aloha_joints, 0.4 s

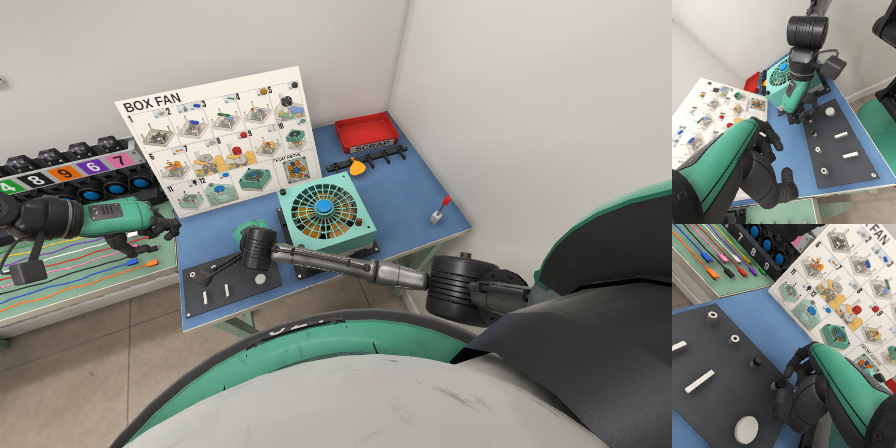R joints 22 7 -65 89 -5 -66 50, 381 106 824, 0 0 -100, 94 33 0, 9, tips 18 30 106, 18 62 108, 6 45 62, -10 43 55, -22 42 51. L joints 3 60 -13 109 88 -66 -53, 384 263 950, 0 -1 -100, -35 94 -1, 15, tips 17 -25 106, 18 -68 108, 7 -44 74, -10 -40 66, -22 -39 59. Torso joints 381. Base. Head -15 59. Camera 74 -18 1423, 49 -13 -86, -26 -97 0
[0.053, 1.050, -0.223, 1.899, 1.537, -1.155, -0.930, 0.16, 0.017, -0.025, 0.106, 0.018, -0.068, 0.108, 0.007, -0.044, 0.074, -0.010, -0.040, 0.066, -0.022, -0.039, 0.059, 0.383, 0.128, -1.132, 1.555, -0.095, -1.152, 0.868, 0.09, 0.018, 0.030, 0.106, 0.018, 0.062, 0.108, 0.006, 0.045, 0.062, -0.010, 0.043, 0.055, -0.022, 0.042, 0.051, 0.381, 0.000, 0.000, 0.000, -0.262, 1.025]

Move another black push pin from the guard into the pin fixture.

[0.078, 1.033, -0.247, 1.900, 1.514, -1.157, -0.906, 0.16, 0.017, -0.025, 0.106, 0.018, -0.068, 0.108, 0.007, -0.044, 0.074, -0.010, -0.040, 0.065, -0.021, -0.039, 0.059, 0.422, 0.142, -1.074, 1.766, -0.022, -1.360, 0.785, 0.14, 0.017, 0.027, 0.106, 0.017, 0.067, 0.108, 0.006, 0.044, 0.072, -0.010, 0.040, 0.065, -0.022, 0.040, 0.057, 0.381, 0.000, 0.000, 0.000, -0.262, 1.025]
